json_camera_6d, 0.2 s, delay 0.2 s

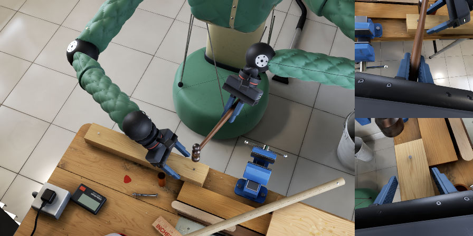R 11 149 1385, 62 61 50, -39 79 -48, 74. L 160 -5 1360, -41 84 36, -79 -52 33, 17. Camera 1300, -1 -52 -85
{"right": {"position": [0.011, 0.149, 1.385], "rotation": [0.683, -0.103, -0.724, -0.388, 0.788, -0.478], "gripper": 0.074}, "left": {"position": [0.160, -0.005, 1.360], "rotation": [-0.465, 0.152, -0.872, -0.786, -0.524, 0.328], "gripper": 0.017}}

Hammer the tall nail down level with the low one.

{"right": {"position": [-0.020, 0.113, 1.354], "rotation": [0.695, -0.216, -0.686, -0.343, 0.739, -0.580], "gripper": 0.071}, "left": {"position": [0.160, -0.010, 1.353], "rotation": [-0.462, 0.148, -0.874, -0.786, -0.525, 0.326], "gripper": 0.000}}
